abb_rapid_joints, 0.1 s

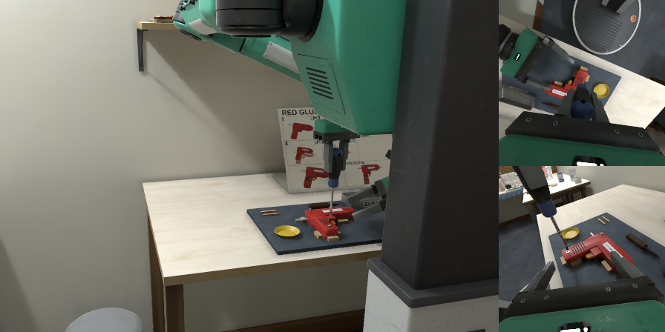R joints -16 1 9 105 65 -80 95, 411 -142 84, 30 83 -47, 94 -34 0, 110. L joints 88 4 -116 108 79 -66 -62, 394 -67 208, -1 0 -100, -21 98 0, 31. Torso joints 818. Base. Camera -686 461 562, 92 -26 -29, -27 -96 1
T_ROB_R: MoveAbsJ [-15.9,0.5,9.1,105.0,64.6,-79.6,94.7], vmax, fine, tool0;
T_ROB_R: g_MoveTo 110.0;
T_ROB_L: MoveAbsJ [87.7,4.3,-116.1,107.9,79.5,-65.6,-61.7], vmax, fine, tool0;
T_ROB_L: g_MoveTo 31.4;
Set_torso [817.6];
Set_base [0.0,0.0,0.0];

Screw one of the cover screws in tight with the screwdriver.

T_ROB_R: MoveAbsJ [-15.9,0.5,9.1,104.9,64.6,-79.5,94.7], vmax, fine, tool0;
T_ROB_L: MoveAbsJ [85.6,5.6,-114.1,108.2,77.6,-67.4,-34.9], vmax, fine, tool0;
T_ROB_L: g_MoveTo 0.3;
Set_base [0.0,0.2,0.0];
